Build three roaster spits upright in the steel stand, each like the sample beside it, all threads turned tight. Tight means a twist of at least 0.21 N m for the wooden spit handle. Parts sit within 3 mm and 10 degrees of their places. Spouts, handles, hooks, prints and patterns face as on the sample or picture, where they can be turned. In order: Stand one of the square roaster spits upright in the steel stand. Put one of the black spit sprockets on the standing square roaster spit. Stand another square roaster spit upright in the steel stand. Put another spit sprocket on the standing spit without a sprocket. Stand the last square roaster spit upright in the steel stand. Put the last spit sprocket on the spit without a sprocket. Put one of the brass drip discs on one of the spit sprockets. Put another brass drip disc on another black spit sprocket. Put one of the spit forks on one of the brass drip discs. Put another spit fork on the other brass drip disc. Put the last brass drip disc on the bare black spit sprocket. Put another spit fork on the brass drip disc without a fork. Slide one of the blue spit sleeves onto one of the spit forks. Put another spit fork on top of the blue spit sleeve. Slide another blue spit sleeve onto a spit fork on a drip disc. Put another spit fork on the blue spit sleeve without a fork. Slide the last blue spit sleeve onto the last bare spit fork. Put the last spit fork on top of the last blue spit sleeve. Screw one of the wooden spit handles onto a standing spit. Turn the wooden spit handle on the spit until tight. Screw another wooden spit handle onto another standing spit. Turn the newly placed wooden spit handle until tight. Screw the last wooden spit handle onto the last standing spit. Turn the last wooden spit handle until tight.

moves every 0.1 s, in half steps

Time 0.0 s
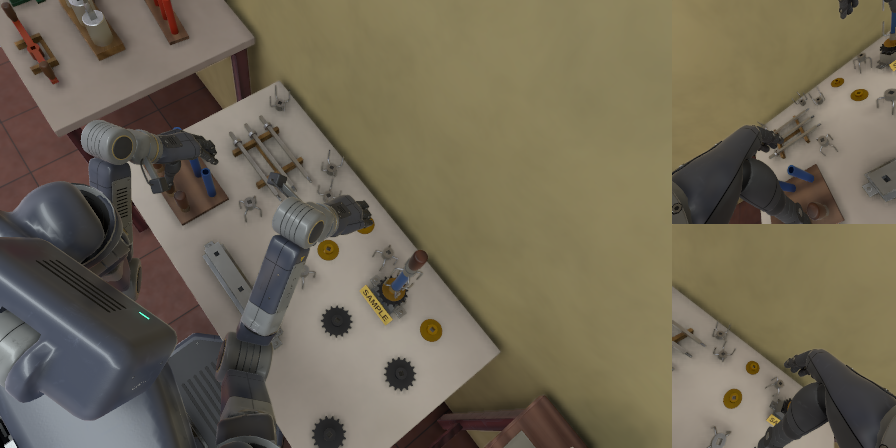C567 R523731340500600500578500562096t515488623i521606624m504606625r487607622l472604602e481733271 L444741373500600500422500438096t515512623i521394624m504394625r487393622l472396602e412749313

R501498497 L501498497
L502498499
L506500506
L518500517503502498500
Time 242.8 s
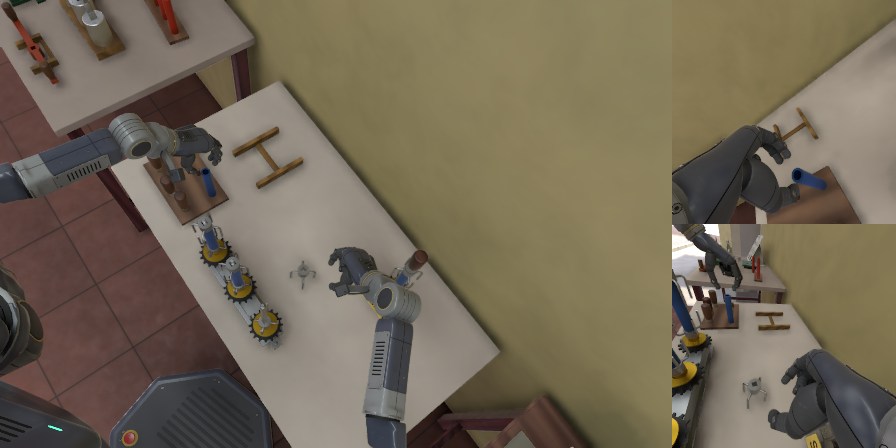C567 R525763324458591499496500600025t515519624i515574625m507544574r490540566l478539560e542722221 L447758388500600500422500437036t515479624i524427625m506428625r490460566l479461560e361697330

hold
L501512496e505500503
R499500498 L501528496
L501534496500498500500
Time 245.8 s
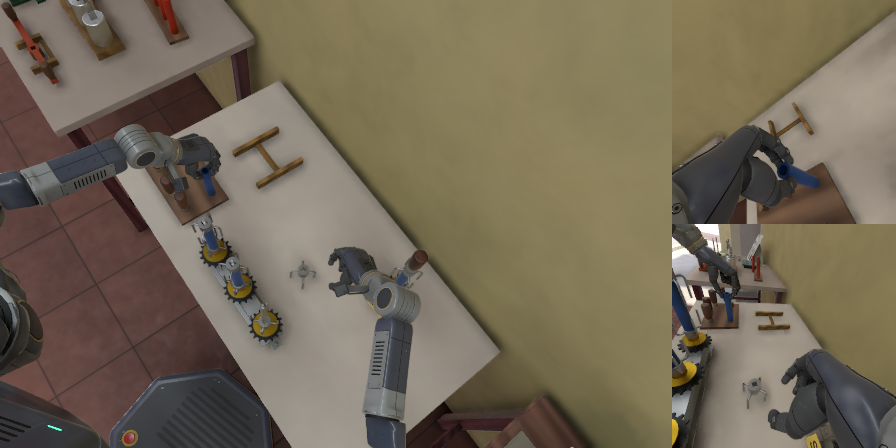C567 R525763324458591499496500600025t515519624i515574625m507544574r490540566l478539560e541722221 L447765387500600500422500437014t516468624i524440625m506439625r490460559l479460553e361700329

L502434493
L508428485501504502500t501486496i499507498m500508497r499499498l500499499
L517426474500508500500t501485495
L525428465500510500500t501483494i498508497m500509496l500499499
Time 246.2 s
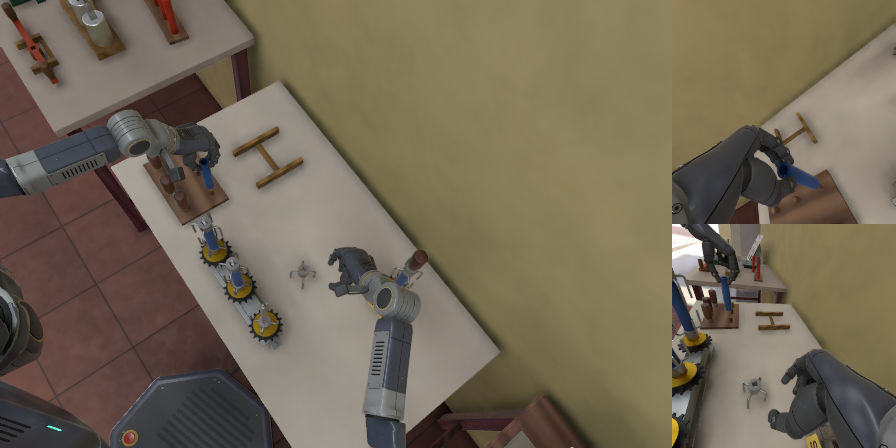C567 R525763324458591499496500600025t515519624i515574625m507544574r490540566l478539560e542722221 L449750384500600500421500439014t516468624i524440625m506439625r490458557l478459552e360692331

L531430459500512500500r500499499e506464513
L535432451500516500500t501484495e509460514
L538434446500518500500e513464515
L542434441498518501500e520468517
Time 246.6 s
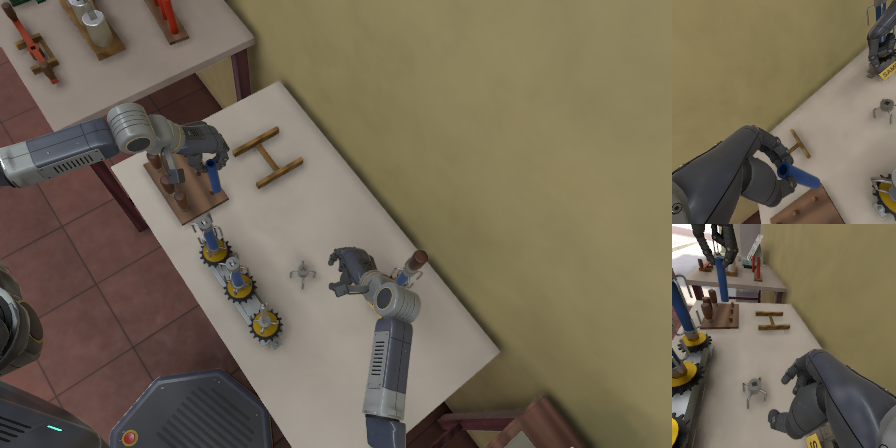C567 R525764324458591499496500600025t515519624i515574625m507544574r490540566l478539560e542722221 L457735374500600501414500449013t516468624i524440625m506439625r490458556l478458551e361684333

L544432438498518501500e524470518
L547434435500520500500e529468518
L548436433500520500500e529466518
L549436430500522500500e536468520
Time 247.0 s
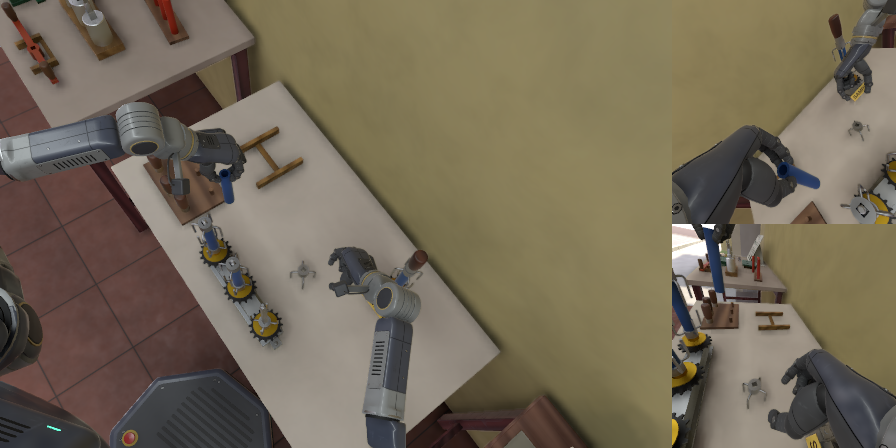C567 R525763324458591499496500600025t515519624i515574625m507544574r490540566l478539560e541722221 L467721361499600500408500462013t516468624i524440625m506439625r490457556l478458551e366677337

L551436428500522500500e539470519
L548438424499524498500e541468517
L546444419498524501500e547470517
L542450413500524500500e547474515
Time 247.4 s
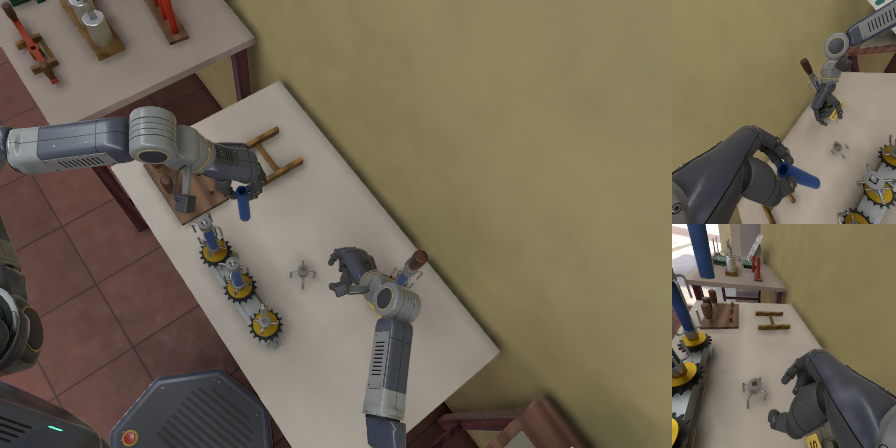C567 R525764324458591499496500600025t515519624i515574625m507544574r490540566l478539560e541722221 L478708344499600500402500479013t516468624i524440625m506439625r490457556l478458551e375669341

L536454409500526500500e548476512
L530462403500526500500e547478510
L525472398499526498500e544480507
L516484398497526499500
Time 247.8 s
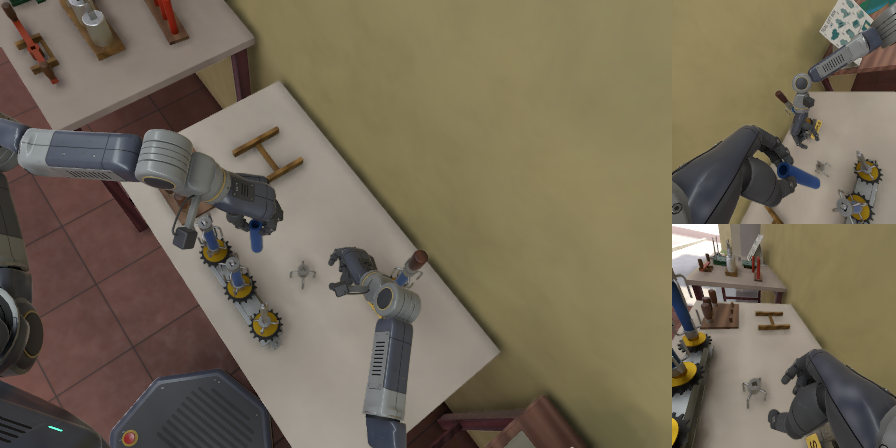C567 R525764324458591499496500600025t515519624i515574625m507544574r490540566l478539560e542722221 L485700323500600501400500499013t516468624i524440625m506439625r490457556l478458551e385664343

L507494401498524501500
L501502416500520500500
L497506438500514500500t500484495r500499500
L494506462e511496501
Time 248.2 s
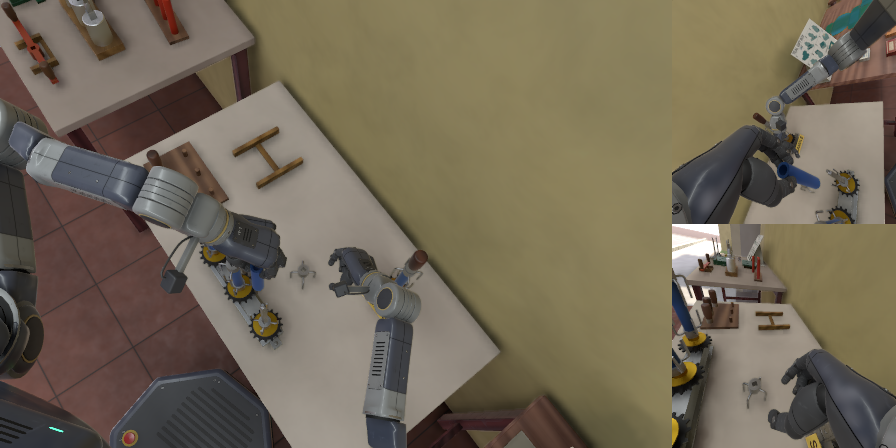C567 R526763324458591499496500600025t515519624i515574625m507544574r490540566l478539560e542722221 L486700305500600501401500514013t516468624i524440625m506439625r490457556l478458551e392663344

L495502485500502500500e502494499
hold
hold
L499500498497500499500
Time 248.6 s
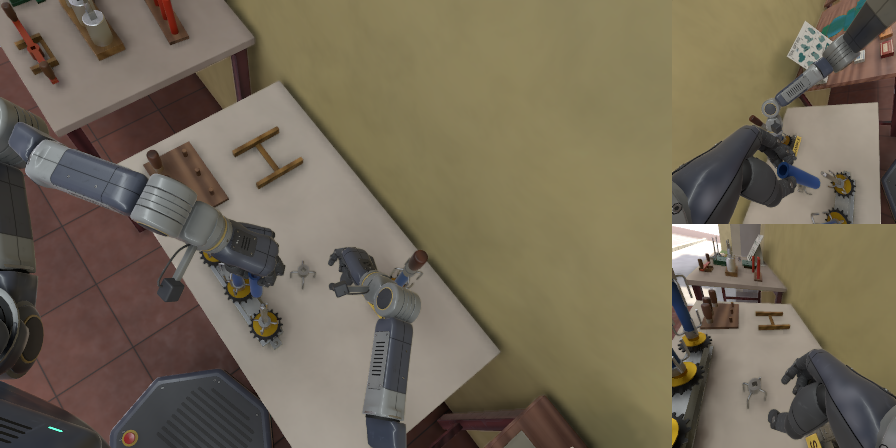C567 R525763324458591499496500600025t515519624i515574625m507544574r490540566l478539560e541722221 L486700303500600501401499515013t515468624i524440625m506439625r490457556l478458551e392662344

hold
L497498499500500500500
L501500491502500499500
L506506479501500497500
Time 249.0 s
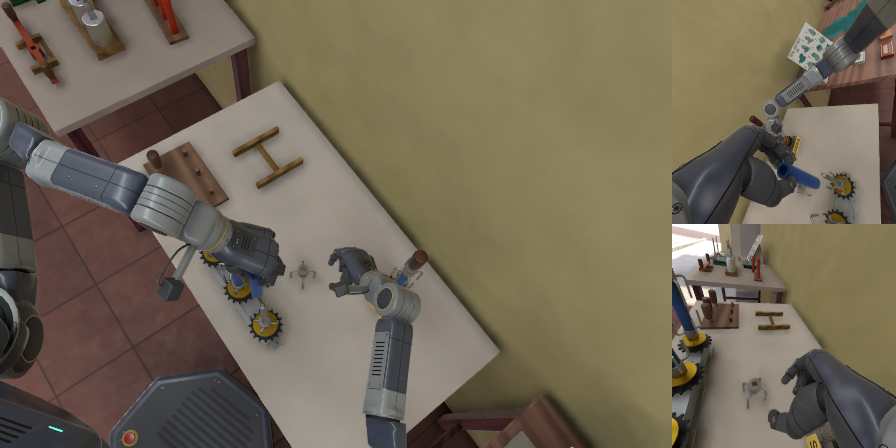C567 R525763324458591499496500600025t515519624i515574625m507544574r490540566l478539560e542722221 L486700303500600500401500515013t515468624i524440625m506439625r490457556l478458551e392662344

L508512472
L507516475501500497500
L505520484
L501526491
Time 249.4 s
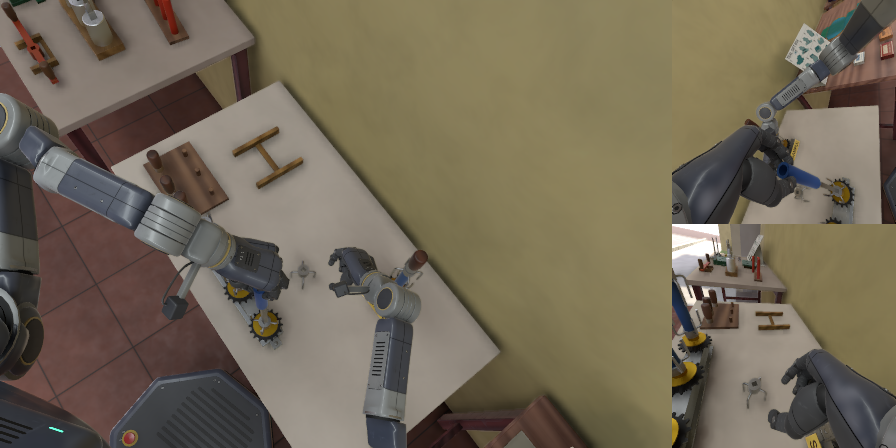C567 R526763324458591499496500600025t515519624i515574625m507544574r490540566l478539560e542722221 L488704298502600501401501515013t515468624i524440625m506439625r490457556l478458551e396663344

L499528496
L497528499e498510501
L497526499e498508501
L497524499e497514503
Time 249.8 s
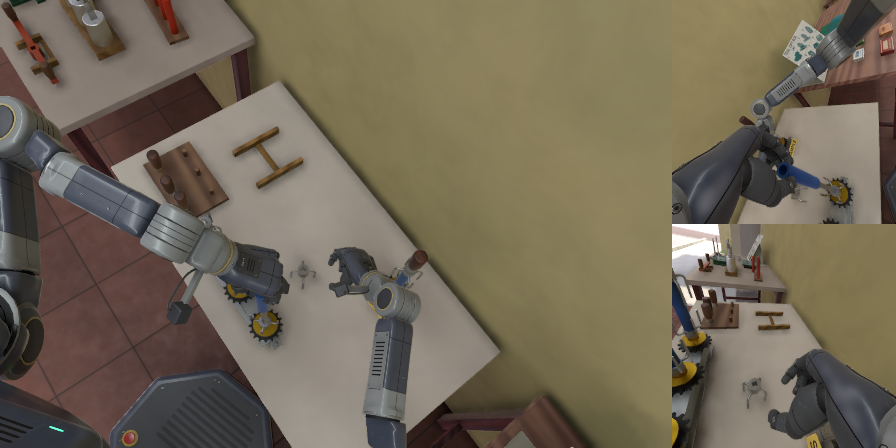C567 R525763324458591499496500600025t515519624i515574625m507544574r490540566l478539560e542722221 L488711298502600501401502515013t515468624i524440625m506439625r490457556l478458551e396665345

L497518499e499514503
Le500504500
hold
hold
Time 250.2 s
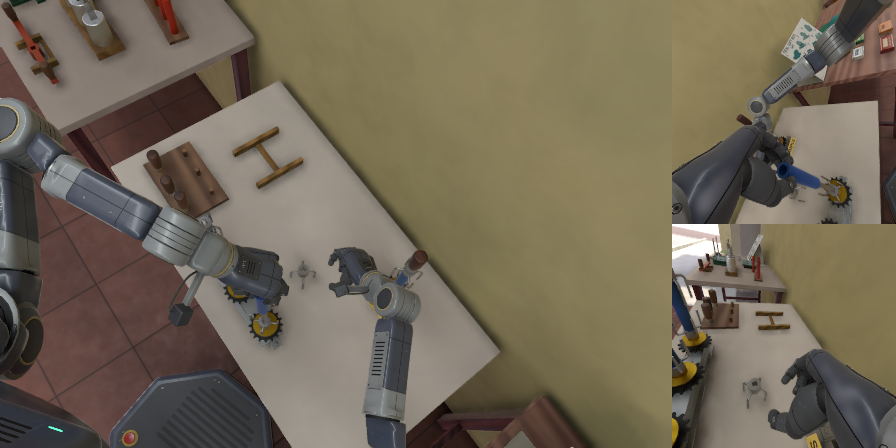C567 R525764324458591499496500600025t515519624i515574625m507544574r490540566l478539560e541722221 L488713298502600501401502515013t515468624i524440625m506439625r490457556l478458551e395666345

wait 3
L497500499
hold
L497500499
hold
hold
L499516498
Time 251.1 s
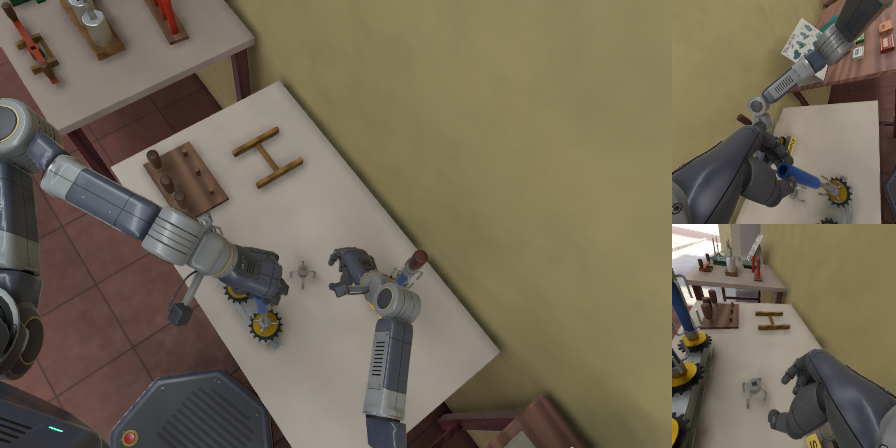C567 R526763324458591499496500600025t515519624i515574625m507544574r490540566l478539560e541722221 L488713298502600501401502515013t515468624i524440625m506439625r490457556l478458551e395667345

L499536498
L499556498
Re501498502 L499570498e499538503
Re501498504 L497580499499500498500e498542501
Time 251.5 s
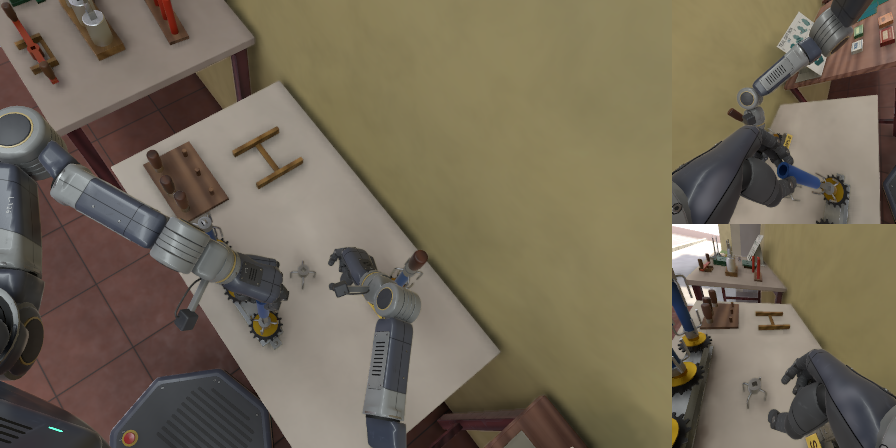C567 R525764324458591499496500600025t515519624i515574625m507544574r490540566l478539560e542722221 L488725298502600501401502515013t515468624i524440625m506439625r490457556l478458551e395673345

L497580499
L497570499
L499558498
L499542498
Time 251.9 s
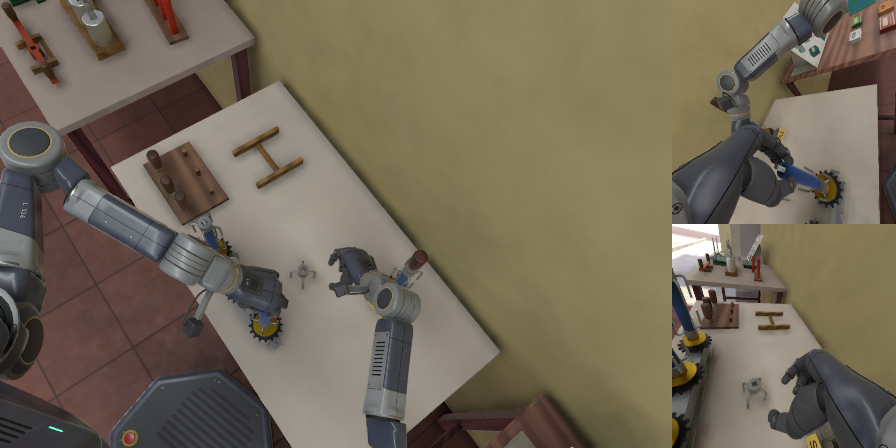C567 R525763324458591499497500600025t515519624i515574625m507544574r490540566l478539560e542722221 L488741298502600500401502515013t515468624i524440625m506439625r490457556l478458551e395683345

L499528498
L497514499
L497502499
hold
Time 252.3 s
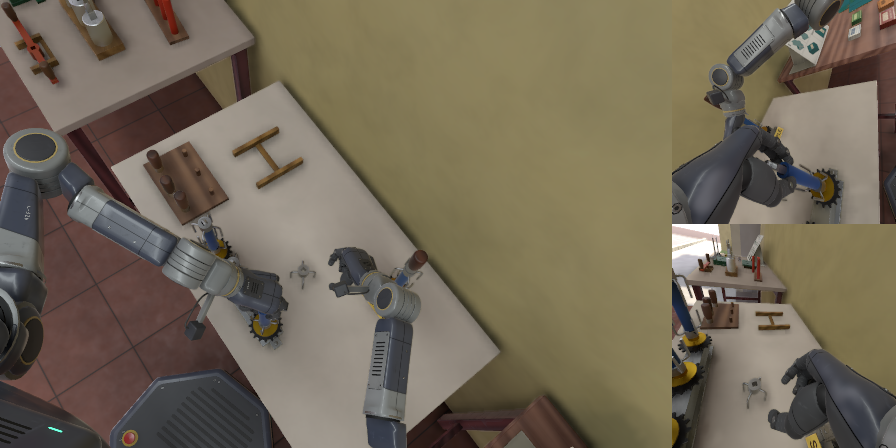C567 R525763324458591499496500600025t515519624i515574625m507544574r490540566l478539560e542722221 L488745298503600500401503515013t515468624i524440625m506439625r490457556l478458551e395686344

hold
L500502500t500492498i499504499m500505498
R497500499 Lt499500500i500501500m500501500
L497502499t500501500i500498500m500498500
R499498498 Lt500502500i500497500m500497500
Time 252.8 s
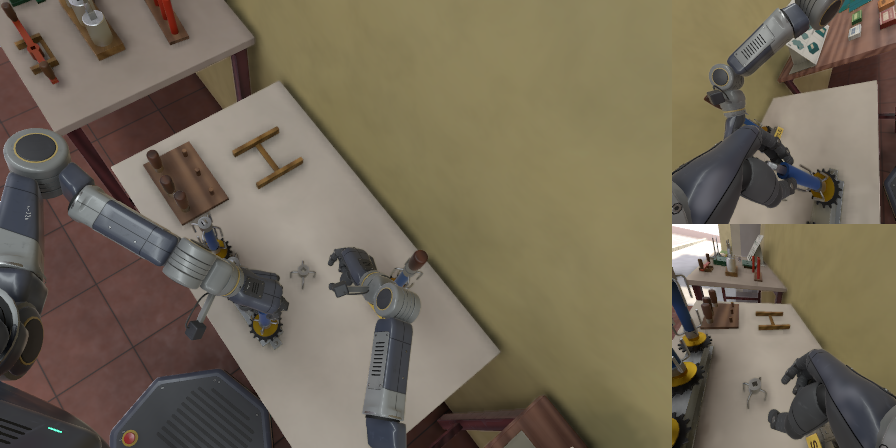C567 R525764324458591499496500600025t515519624i515574625m507544574r490540566l478539560e542722221 L488745298503600500401502515016t515470625i524439625m506439625r490457556l478458551e395686344

L497500499t500503500i500496500m500496500
L498496501t500508500i500492500m500491500r500501502l500501501
L502486514t500510500i500488500m500488500r500500504l501503503e497478503
L505474530r500501504l501502505
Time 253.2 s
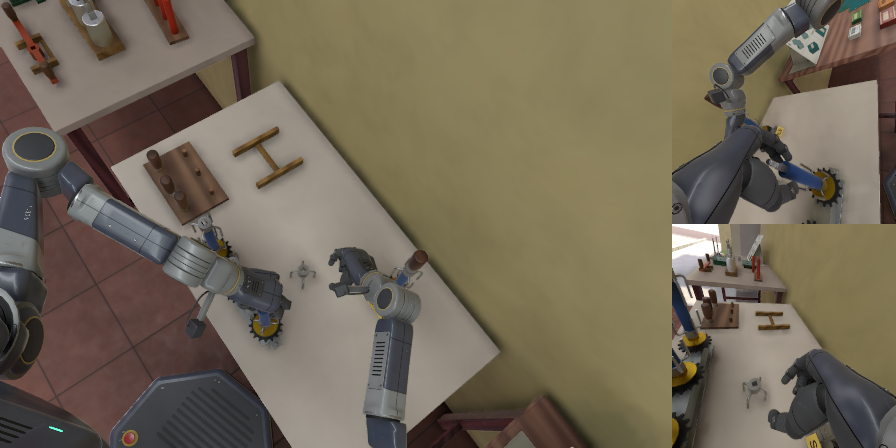C567 R526763324458591499496500600025t515519624i515574625m507544574r490540566l478539560e542722221 L488744300502600500401502515033t515477625i524430625m506429625r490457558l478460552e395684344

L512462546500498500500m501496500l500501503
R496500501 L520452559500494500500r500503504l500500502
R488508508 L532446561500490500500r500502504l500500502
R478520515 L546444559500486500500r500501505e525466505
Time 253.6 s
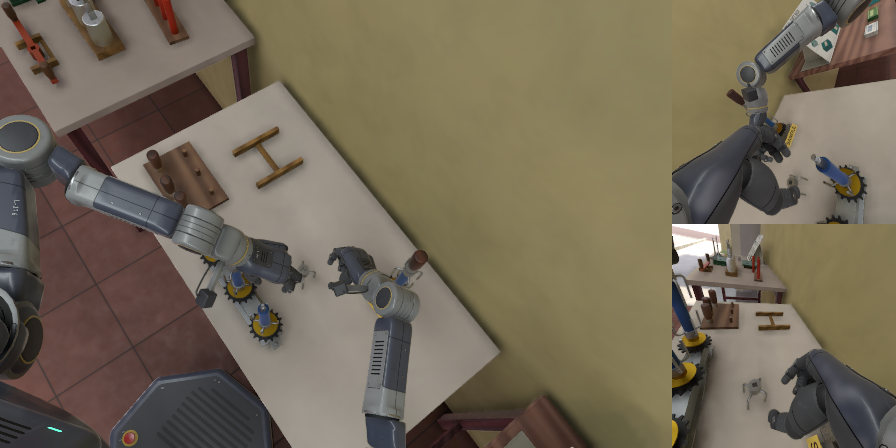C567 R524764325458591499496500600025t515519624i515574625m507544574r490540566l478539560e541722222 L493734312502600500401502511041t515481624i524425625m507425625r490460563l478461556e394677345

R465532523 L553444555500482500500r500500502l501500502
R458538528 L554444552500480500500r500500501
R464532524 L538456555500476500500l500500502
R474522517 L517470560500474500500r500500501e510482499
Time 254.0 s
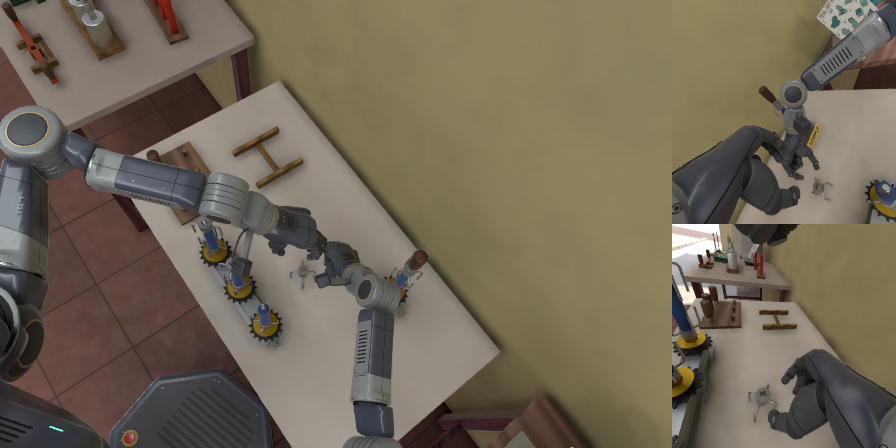C567 R517772330458591498496500600025t515519624i515574625m507544574r490540566l478539560e538724227 L504723324502600500400502495042t515481624i524425625m507425625r490460566l479461558e401671345

R486510509 L486488569502470499500l500500501e483486499
L461504577502468499500e456496499
L442520575500468500500e442504497
L430528570500470500500e433506494
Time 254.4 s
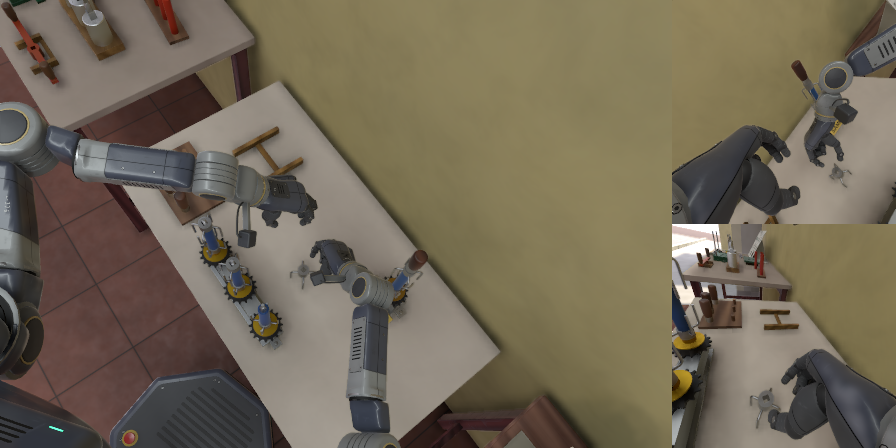C567 R515773332458591499496500600025t515519624i515574625m507544574r490540566l478539560e537725229 L497724341501600501404501472042t515481624i524425625m507425625r490460566l479461559e393670345

L424532566500472500500
L422536560500474500500
L423538556500476500500e436518484
L422540554501476502500e438512482
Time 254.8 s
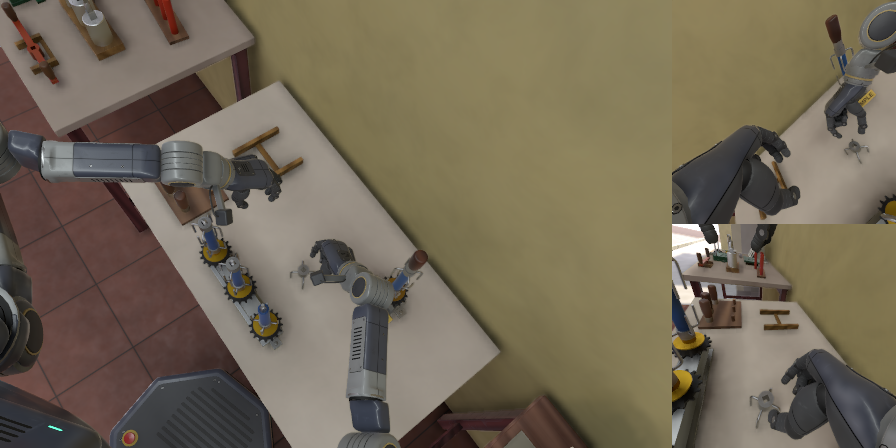C567 R515773332458591499497500600025t515519624i515574625m507544574r490540566l478539560e537725229 L480732355502600500412502453042t515481624i524425625m507425625r490460566l479461559e377673342

L421538554501476502500e444516482
L420538552500476500500e446520475
L420540552500478500500e448522474
L420540552501478502500e457522476
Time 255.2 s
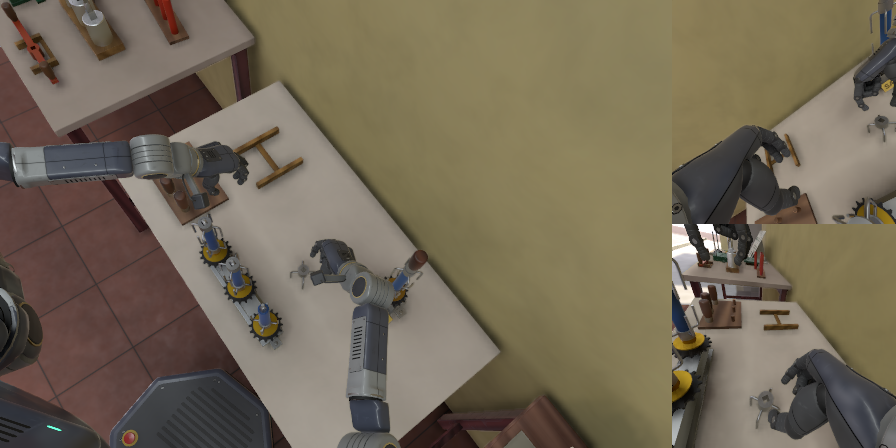C567 R515773332458591499497500600025t515519624i515574625m507544574r490540566l478539560e537724229 L462741367501600500422501438042t515481624i524425625m507425625r490460566l479461559e364677336

L421540554501476502500e459520475
L422538554500476500500e465520475
L422538552500478500500e467522475
L419540550501478502500e474522479
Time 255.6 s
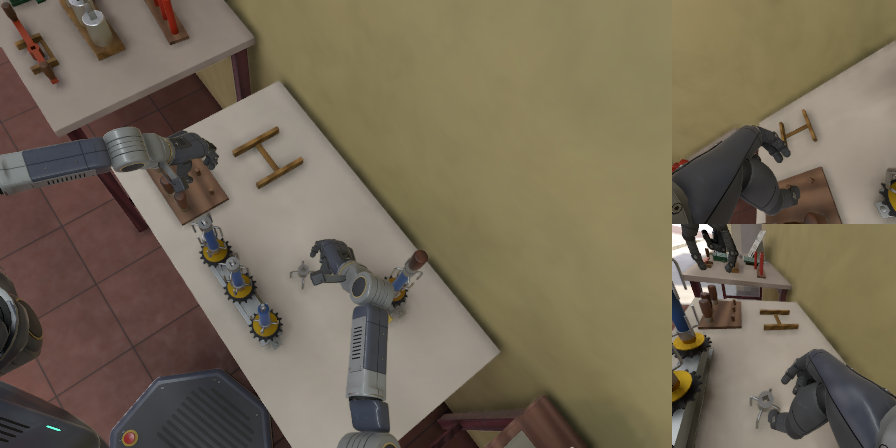C567 R515773332458591499497500600025t515519624i515574625m507544574r490540566l478539560e537724229 L445750380501600500434501425042t515481624i524425625m507425625r490460566l479461559e356682330

L420540552501476502500e480516483
L422538554500476500500e482518483
L422538554500478500500e487520485
L422538552500478500500e489520487
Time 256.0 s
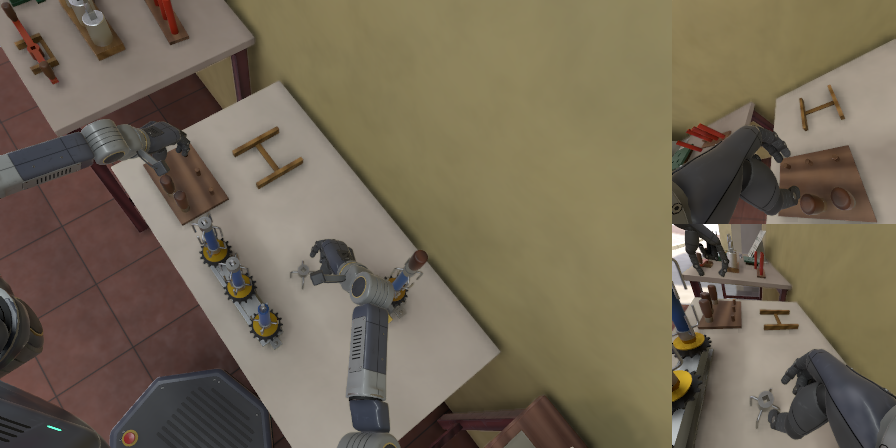C567 R515773332458591499496500600025t515519624i515574625m507544574r490540566l478539560e537725229 L427759392501600500448500414042t515481624i524425625m507425625r490460566l479461559e351686326

L428534545501478502500e495520491
L437530541503482501500e501518497
L449524533502486499500
L462516525500488500500
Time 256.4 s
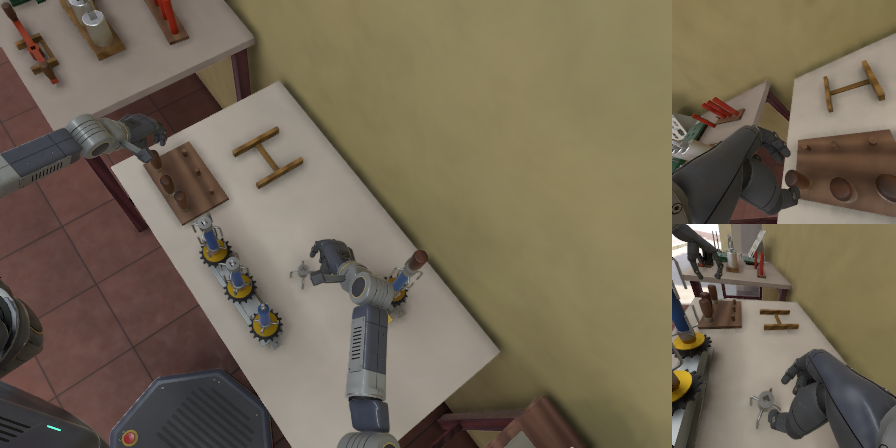C567 R515773332458591499496500600025t515519624i515574625m507544574r490540566l478539560e537725229 L413766402501600500461500408042t515481624i524425625m507425625r490460566l479461559e350690324

L479508513
hold
hold
hold
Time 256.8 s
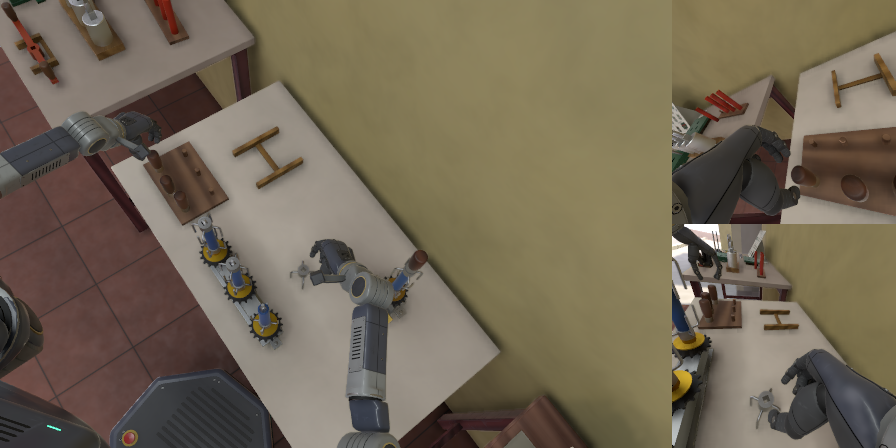C567 R515773332458591499496500600025t515519624i515574625m507544574r490540566l478539560e537725229 L410768404500600500463500407042t515481624i524425625m507425625r490460566l479461559e350691324

hold
hold
L501496497
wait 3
R491512497
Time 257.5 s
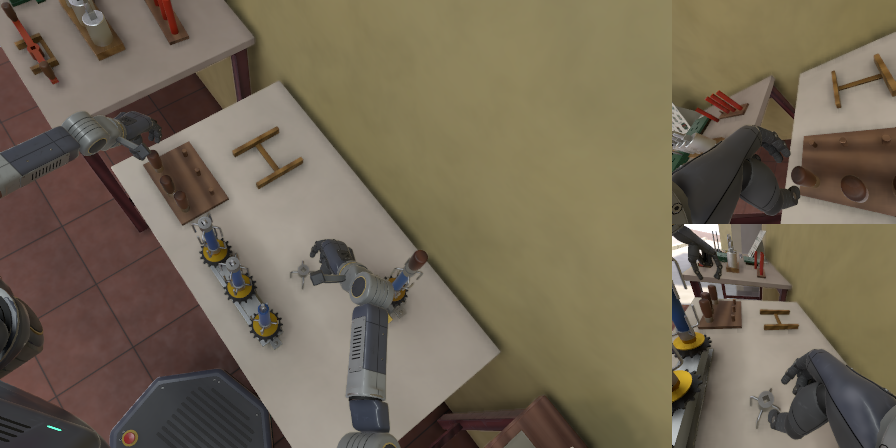C567 R515773332458591499497500600025t515519624i515574625m507544574r490540566l478539560e537725229 L410768404500600500463500407042t515481624i524425625m507425625r490460566l479461559e350690324

R480526496
R475532495
R478532496500502500500
R489530497
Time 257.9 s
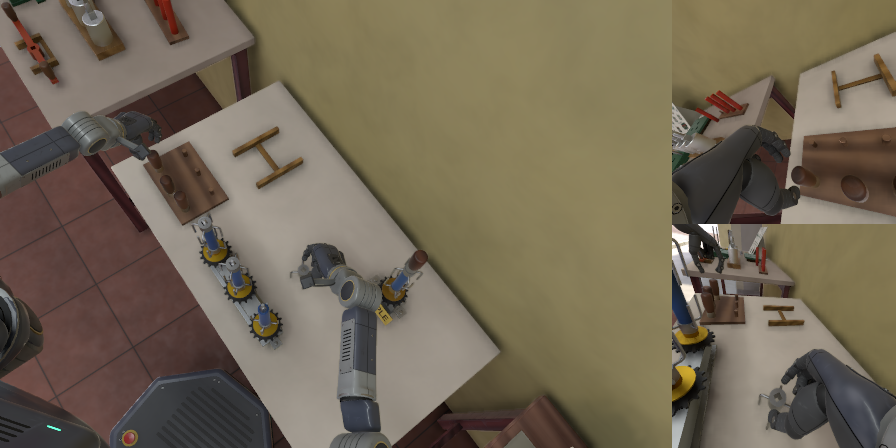C567 R510781332458591499497500600025t515519624i515574625m507544574r490540566l478539560e534728229 L410768404500600500463500407042t515481624i524425625m507425625r490460566l479461559e350690324

R495524497e495502504
R499510496
hold
R501498497
hold
Rt500504500i500497500
